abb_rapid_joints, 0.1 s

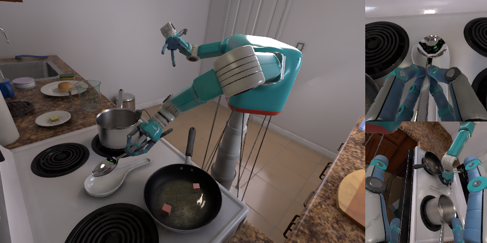R joints 56 39 -28 101 122 -77 43, 393 -50 345, -33 86 -39, 93 36 2, 126, tips 0 -73 123, 72 0 123, 0 72 123, -72 0 123. L joints 82 78 -113 117 27 -73 -100, 489 481 121, 59 53 -61, 80 -25 55, 6, tips 0 12 124, 10 0 123, 0 -8 123, -6 0 122. Torso joints 574. Camera 334 965 551, -1 -86 -52, -99 -5 10
T_ROB_R: MoveAbsJ [56.4,39.3,-28.2,100.6,121.6,-76.8,43.2], vmax, fine, tool0;
T_ROB_R: g_MoveTo 126.1;
T_ROB_R: Set_thumb [0.0,-72.5,123.2];
T_ROB_R: Set_index [72.4,0.0,123.3];
T_ROB_R: Set_middle [0.0,72.4,123.3];
T_ROB_R: Set_ring [-72.4,0.0,123.3];
T_ROB_L: MoveAbsJ [82.4,77.6,-113.2,117.1,26.7,-72.7,-99.7], vmax, fine, tool0;
T_ROB_L: g_MoveTo 5.9;
T_ROB_L: Set_thumb [0.0,11.6,124.5];
T_ROB_L: Set_index [10.5,0.0,123.4];
T_ROB_L: Set_middle [0.0,-7.6,122.9];
T_ROB_L: Set_ring [-6.0,0.0,122.4];
Set_torso [573.7];

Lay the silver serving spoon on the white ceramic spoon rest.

T_ROB_R: MoveAbsJ [56.3,39.2,-28.2,100.6,121.6,-76.8,43.1], vmax, fine, tool0;
T_ROB_L: MoveAbsJ [81.4,69.7,-110.8,110.6,33.1,-79.9,-95.4], vmax, fine, tool0;
T_ROB_L: g_MoveTo 0.0;
T_ROB_L: Set_thumb [0.0,7.1,122.3];
T_ROB_L: Set_index [10.4,0.0,123.3];
T_ROB_L: Set_middle [0.0,-3.2,121.2];
T_ROB_L: Set_ring [8.6,0.0,113.0];
